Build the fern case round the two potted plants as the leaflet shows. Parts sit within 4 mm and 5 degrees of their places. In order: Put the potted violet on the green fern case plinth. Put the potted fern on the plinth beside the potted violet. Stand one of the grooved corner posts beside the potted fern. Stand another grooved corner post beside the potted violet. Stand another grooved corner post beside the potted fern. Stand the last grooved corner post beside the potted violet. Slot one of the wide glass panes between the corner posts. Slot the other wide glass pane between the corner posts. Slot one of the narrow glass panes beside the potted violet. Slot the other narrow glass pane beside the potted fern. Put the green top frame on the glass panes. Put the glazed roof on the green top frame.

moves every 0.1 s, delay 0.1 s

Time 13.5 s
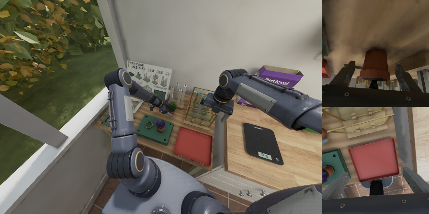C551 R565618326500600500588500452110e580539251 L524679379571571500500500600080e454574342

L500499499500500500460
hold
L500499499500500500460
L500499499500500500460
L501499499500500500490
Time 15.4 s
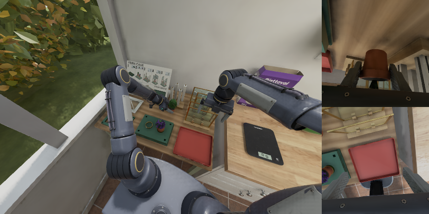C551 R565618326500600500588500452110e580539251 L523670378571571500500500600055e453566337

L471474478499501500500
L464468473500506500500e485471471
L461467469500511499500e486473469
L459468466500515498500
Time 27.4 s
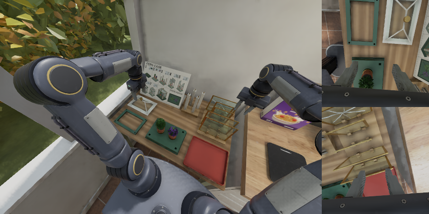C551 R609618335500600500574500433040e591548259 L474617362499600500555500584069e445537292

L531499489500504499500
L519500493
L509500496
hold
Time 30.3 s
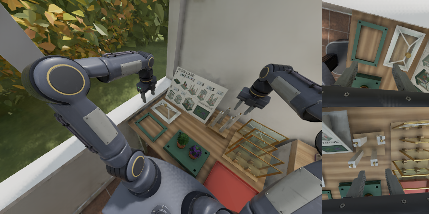C551 R609618335500600500574500433040e591548259 L483617359500600500558500582069e445537293

R500506499
R499514499
R498525500
R498532500
R499529499
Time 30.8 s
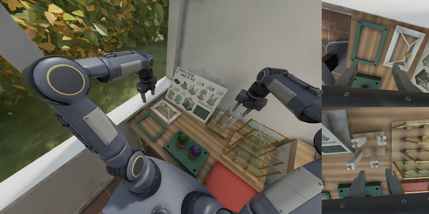C551 R609625335500600500574500433040e592549261 L483617359500600500558500582069e445537293

R499520499501499500500
R499509499
hold
R500499499
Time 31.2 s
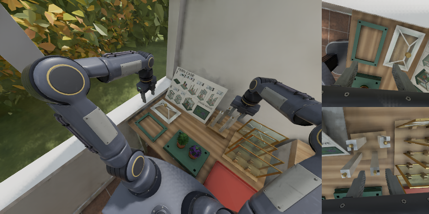C551 R608633335500600500575500433040e593550262 L483617359500600500558500582069e445537293

hold
hold
hold
R499499500
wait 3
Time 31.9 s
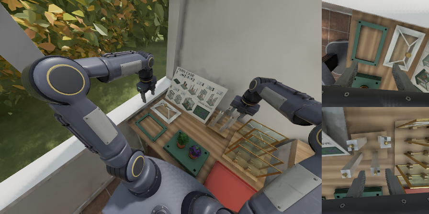C551 R608633335500600500575500433040e593550262 L483617359500600500558500582069e445537293

R500506498
R500514498500501500500
R500524498
R500529499
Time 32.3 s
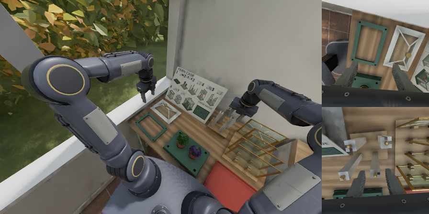C551 R608638335500600500574500433040e593551263 L483617359500600500558500582069e445537293

R500527499
R501518499
R500509498
R500503498
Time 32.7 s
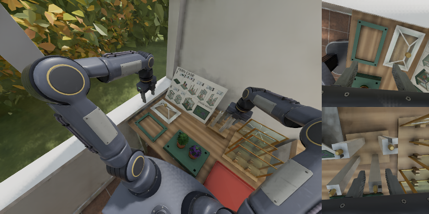C551 R608647335500600500574500433040e594554266 L483617359500600500558500582069e445537293

hold
R500499499500500500460
hold
hold
hold
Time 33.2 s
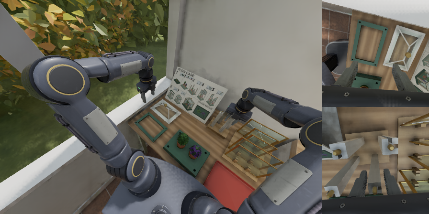C551 R608647335500600500574500433020e594554266 L483617359500600500558500582069e445537293

hold
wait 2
R500496499
R500491499
R500484499
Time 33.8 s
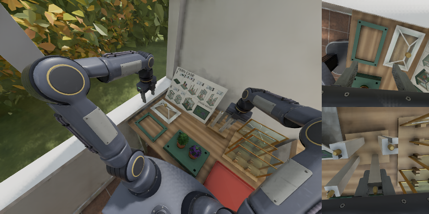C551 R608646335500600500574500433019e594553265 L483617359500600500558500582069e445537293

R500480499
R500482499
R499488499
R499493499
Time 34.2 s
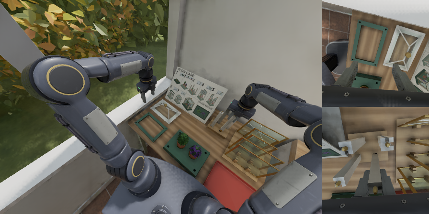C551 R609639335500600500574500433019e593551263 L483617359500600500558500582069e445537293

hold
R500499499
hold
R499499499
R495495498
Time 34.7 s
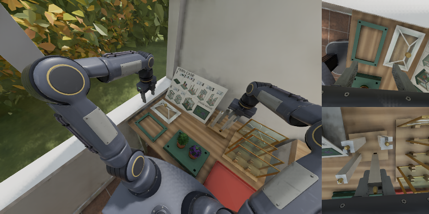C551 R608638335500600500574500433019e593551263 L483617359500600500558500582069e445537293

R489490497
R476484496
R463481495
R452481494
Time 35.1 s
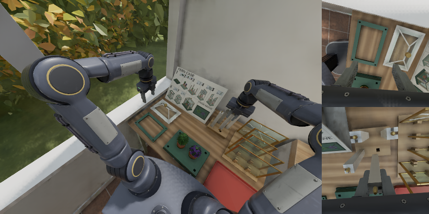C551 R597632334500600500574500433019e589548260 L483617359500600500558500582069e445537293

R446483495
R443487496
R443490496
R443493496500501500500
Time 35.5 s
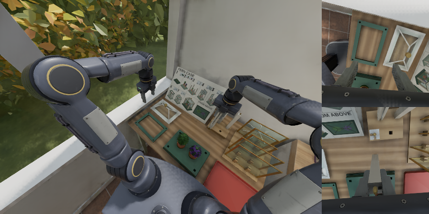C551 R576627332500600500574500433019e581543258 L483617359500600500558500582069e446537293

R443495496
R441499497
R441502497500500501500
R444507497
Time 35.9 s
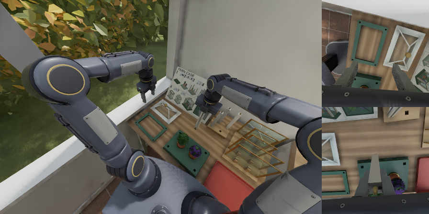C551 R553627331500600500573500432019e573542260 L483617359500600500558500582069e446537293

R448513497
R462518498
R475522498500501500500
R489520498
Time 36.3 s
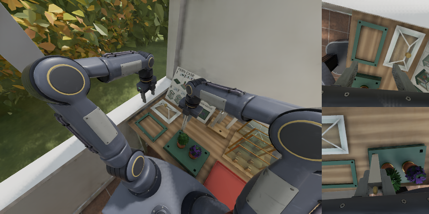C551 R536634331500600500573500431019e565543266 L483617359500600500558500582069e446537293

R497516498
R500508499
hold
hold
